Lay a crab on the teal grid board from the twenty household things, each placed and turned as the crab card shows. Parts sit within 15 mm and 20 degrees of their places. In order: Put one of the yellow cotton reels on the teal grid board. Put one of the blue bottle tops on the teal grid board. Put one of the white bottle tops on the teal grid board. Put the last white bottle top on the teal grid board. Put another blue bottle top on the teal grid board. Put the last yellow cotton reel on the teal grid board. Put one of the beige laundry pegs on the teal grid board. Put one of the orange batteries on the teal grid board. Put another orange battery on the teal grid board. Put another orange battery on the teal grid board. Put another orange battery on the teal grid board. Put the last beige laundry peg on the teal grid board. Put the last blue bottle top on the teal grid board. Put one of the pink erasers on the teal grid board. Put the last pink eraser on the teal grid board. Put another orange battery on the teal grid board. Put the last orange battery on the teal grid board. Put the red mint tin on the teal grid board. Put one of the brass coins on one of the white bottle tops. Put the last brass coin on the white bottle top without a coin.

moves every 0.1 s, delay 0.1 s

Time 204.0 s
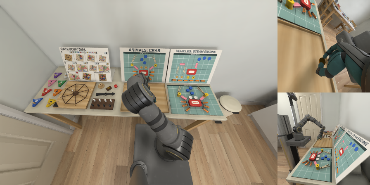C557 R529657335500600500572500430009t514523591i515553592m505537558e502565287

R564498509500495500500
R564499509500495499500
R564499510500495499500
R563499510500495499500
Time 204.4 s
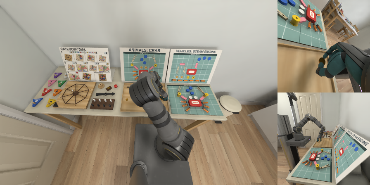C557 R552656338500600500576500435009t514523591i515553592m505537558e508563292

R564499510500495500500
R564500510500495500500
R564500510501495500500
R563500510501495500500
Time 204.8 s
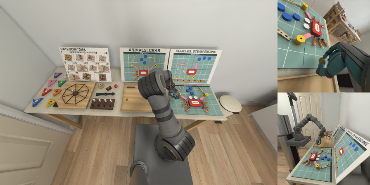C557 R574656342500600499580500439009t514523591i515553592m505537558e516565300

R563500510501495499500
R563500510500495499500
R562502510501495499500
R560507510501495500500
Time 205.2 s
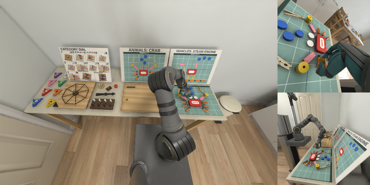C557 R596656345500600499583500444009t514523591i515553592m505537558e526568308

R551512509501496500500
R537518507
R522517504
R510511502501499500500
